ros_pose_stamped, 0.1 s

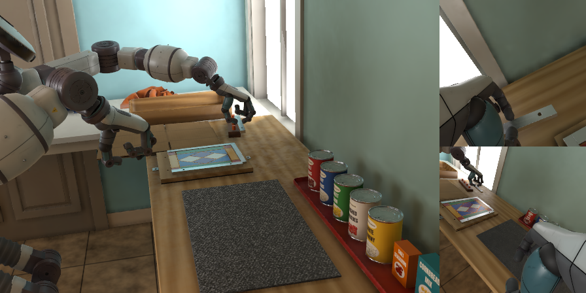R 479 -441 221, -4 17 -98, 96 28 1, 18, tips 24 31 134, 25 86 135, 9 54 92. L 942 173 72, 0 -16 -99, -99 10 -2, 5, tips 24 -39 133, 28 -74 136, 9 -55 79. Camera 448 -1509 641, 22 91 -35, 97 -26 -6
right_pose: {position: {x: 0.4790, y: -0.4413, z: 0.2209}, orientation: {x: -0.599, y: -0.796, z: -0.056, w: 0.068}}
right_gripper: {position: 0.0185}
right_thumb: {thumb_x: 0.0242, thumb_y: 0.0310, thumb_z: 0.1336}
right_index: {index_x: 0.0252, index_y: 0.0857, index_z: 0.1352}
right_middle: {middle_x: 0.0087, middle_y: 0.0541, middle_z: 0.0925}
left_pose: {position: {x: 0.9421, y: 0.1735, z: 0.0725}, orientation: {x: 0.667, y: -0.740, z: 0.062, w: 0.053}}
left_gripper: {position: 0.0047}
left_thumb: {thumb_x: 0.0239, thumb_y: -0.0394, thumb_z: 0.1333}
left_index: {index_x: 0.0275, index_y: -0.0737, index_z: 0.1356}
left_middle: {middle_x: 0.0090, middle_y: -0.0553, middle_z: 0.0793}

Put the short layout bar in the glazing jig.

right_pose: {position: {x: 0.4793, y: -0.4414, z: 0.2211}, orientation: {x: -0.599, y: -0.796, z: -0.056, w: 0.067}}
right_gripper: {position: 0.0189}
right_thumb: {thumb_x: 0.0243, thumb_y: 0.0311, thumb_z: 0.1336}
right_index: {index_x: 0.0252, index_y: 0.0860, index_z: 0.1353}
right_middle: {middle_x: 0.0087, middle_y: 0.0541, middle_z: 0.0926}
left_pose: {position: {x: 0.8813, y: 0.1437, z: 0.0728}, orientation: {x: 0.667, y: -0.741, z: 0.060, w: 0.059}}
left_gripper: {position: 0.0000}
left_thumb: {thumb_x: 0.0251, thumb_y: -0.0480, thumb_z: 0.1297}
left_index: {index_x: 0.0279, index_y: -0.0660, index_z: 0.1319}
left_middle: {middle_x: 0.0090, middle_y: -0.0549, middle_z: 0.0794}
